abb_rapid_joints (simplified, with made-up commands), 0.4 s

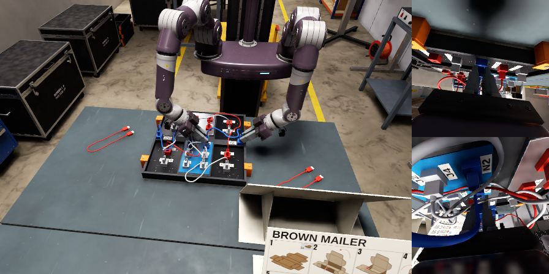R joints 21 44 33 85 -125 -51 22, 426 -177 102, 1 67 -74, -100 1 0, 14. L joints -6 53 20 104 -88 -46 3, 390 -11 82, -3 -72 -69, 100 -4 1, 14. Torso joints 777. Base. Camera 1188 -114 837, -72 -5 -69, -7 100 0
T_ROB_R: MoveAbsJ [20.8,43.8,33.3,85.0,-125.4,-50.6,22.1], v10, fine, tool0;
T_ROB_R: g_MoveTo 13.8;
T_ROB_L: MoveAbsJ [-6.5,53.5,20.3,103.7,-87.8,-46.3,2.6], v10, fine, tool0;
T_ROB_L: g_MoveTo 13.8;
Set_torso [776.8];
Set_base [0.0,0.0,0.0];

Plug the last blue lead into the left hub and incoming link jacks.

T_ROB_R: MoveAbsJ [18.5,41.0,34.6,87.5,-123.2,-46.7,21.7], v30, fine, tool0;
T_ROB_R: g_MoveTo 0.8;
T_ROB_L: MoveAbsJ [-6.6,53.5,20.4,103.6,-87.4,-46.2,2.4], v10, fine, tool0;
T_ROB_L: g_MoveTo 0.0;
